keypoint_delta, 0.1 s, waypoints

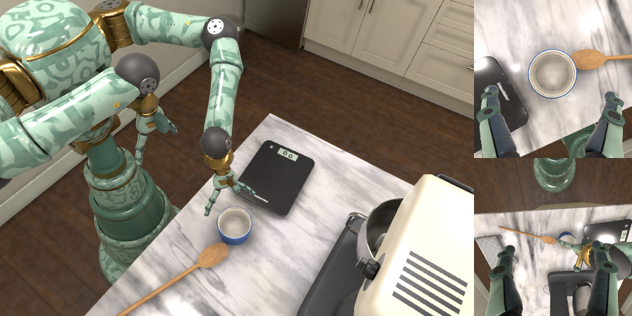R -147 512 408, 0 100 0, 58 0 81, 83, tips 0 -50 96, 0 49 97. L -3 714 390, 19 91 -37, -89 0 -46, 83, tips 0 62 89, 0 -63 89. Camera 818, 1 80 60, 100 -2 0

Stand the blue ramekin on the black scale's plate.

R500500500 L500502496502500500501499501t500500500i500499499
